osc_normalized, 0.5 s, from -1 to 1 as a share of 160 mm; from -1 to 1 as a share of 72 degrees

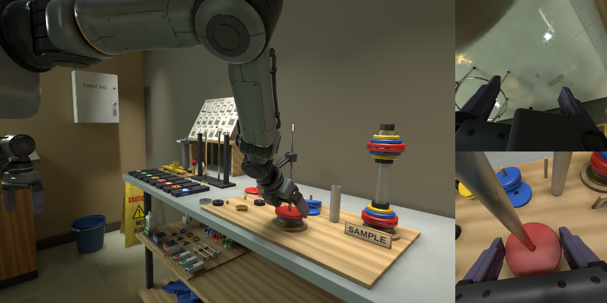R 331 -686 65, 53 -46 -71, -65 -76 0, 85. L 277 161 22, 0 0 -100, 0 -100 0, 94. Base. Camera -391 -611 309, 98 15 -12, 16 -99 1

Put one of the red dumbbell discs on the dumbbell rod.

[0.000, 0.000, -0.012, 0.000, 0.000, 0.000, -1.00, 0.000, 0.000, 0.000, 0.000, 0.000, 0.000, -1.00, 0.000, 0.000, 0.000]
